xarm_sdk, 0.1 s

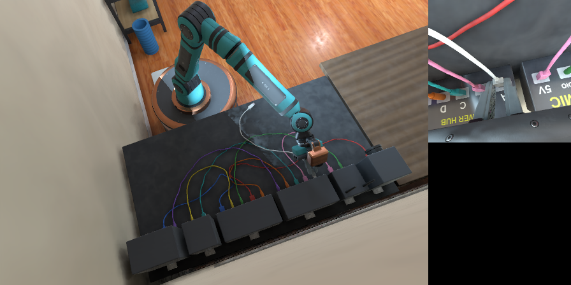R 684 624 52, 72 27 -64, -35 94 0, 15. Camera 1003 342 1133, -38 -11 -92, -3 99 -11
arm.set_servo_cartesian([684.2, 624.0, 52.2, -179.9, 50.0, -159.3])
arm.set_gripper_position(115)

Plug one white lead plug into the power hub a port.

arm.set_servo_cartesian([690.2, 626.9, 52.0, -179.8, 50.0, -159.3])
arm.set_gripper_position(3)
